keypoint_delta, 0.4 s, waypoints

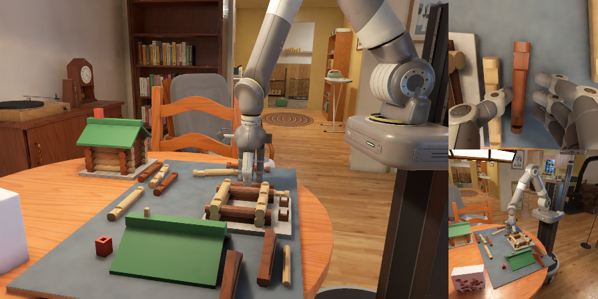R 83 360 951, 0 100 0, 18 0 98, 30, tips 0 -28 176, 30 26 178, 0 25 178, -30 26 178. Base. Camera 404, 0 27 96, 100 -2 0

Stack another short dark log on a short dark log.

R502505507500499505498499496t500500499i500499500m500500500r500500500 B500500500
